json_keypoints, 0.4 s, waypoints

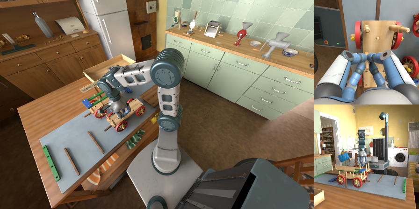R 426 42 919, 2 0 -100, 79 -61 2, 7, tips 0 -12 157, 13 0 156, 0 14 157, -13 0 157. Base. Camera -3 114 1490, 47 -40 -79, -65 -76 0
{"arm": {"points": [423.2, 42.7, 1039.2, 415.4, 50.6, 919.0, 436.8, 34.3, 919.5], "thumb": [0.0, -11.5, 156.8], "index": [13.2, 0.0, 156.4], "middle": [0.0, 14.4, 156.6], "ring": [-12.9, 0.0, 156.8]}, "base": [0.0, 0.0, 0.000]}

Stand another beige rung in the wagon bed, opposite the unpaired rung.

{"arm": {"points": [423.1, 42.7, 1038.1, 409.5, 55.0, 917.7, 442.5, 29.7, 918.6], "thumb": [0.0, -21.5, 157.0], "index": [22.7, 0.0, 156.7], "middle": [0.0, 23.8, 156.9], "ring": [-22.2, 0.0, 157.1]}}
